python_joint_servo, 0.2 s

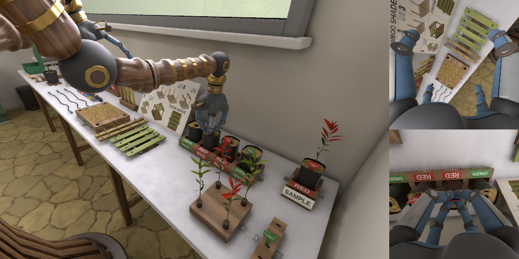R joints -15 26 25 67 -7 -91 -50, 717 -234 140, -1 6 -100, 74 67 3, 3, tips 0 -12 178, 12 -1 178, 0 11 178, -13 0 178. L joints -90 40 109 135 -27 -100 32, 519 203 367, 32 -3 -95, -31 -95 -8, 195, tips 0 110 179, 110 0 179, 0 -110 179, -110 0 179. Torso joints 694. Base. Camera 157 -636 561, 64 56 -53, 67 -74 2
right.servo_j([-0.262, 0.448, 0.441, 1.161, -0.130, -1.581, -0.872])
right.gripper.move(0.003)
right.move_thumb(0.000, -0.012, 0.178)
right.move_index(0.012, -0.001, 0.178)
right.move_middle(0.000, 0.011, 0.178)
right.move_ring(-0.013, 0.000, 0.178)
left.servo_j([-1.569, 0.704, 1.902, 2.358, -0.473, -1.741, 0.553])
left.gripper.move(0.195)
left.move_thumb(0.000, 0.110, 0.179)
left.move_index(0.110, 0.000, 0.179)
left.move_middle(0.000, -0.110, 0.179)
left.move_ring(-0.110, 0.000, 0.179)
torso.move(0.694)
base.move(0.000, 0.000, 0.000)

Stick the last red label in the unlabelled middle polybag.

right.servo_j([-0.262, 0.447, 0.441, 1.163, -0.130, -1.581, -0.872])
right.gripper.move(0.000)
right.move_thumb(0.000, -0.007, 0.175)
right.move_index(0.006, 0.001, 0.175)
right.move_middle(0.003, 0.005, 0.175)
right.move_ring(-0.009, -0.002, 0.176)
